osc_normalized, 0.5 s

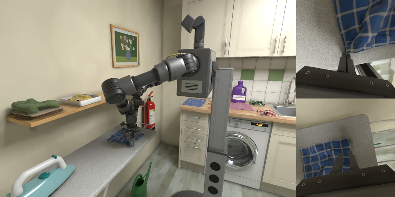R 573 57 952, 40 4 -92, 5 -100 -2, 19. L 401 265 900, 6 -8 -100, -37 -93 5, 2. Base. Camera -136 1072 1451, 44 -87 -23, -89 -45 -1

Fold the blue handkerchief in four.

[-0.443, 0.064, 0.063, -0.011, 0.270, -0.029, 0.38, 0.000, 0.000, 0.000, 0.000, 0.000, 0.000, 1.00, 0.000, 0.000, 0.000]
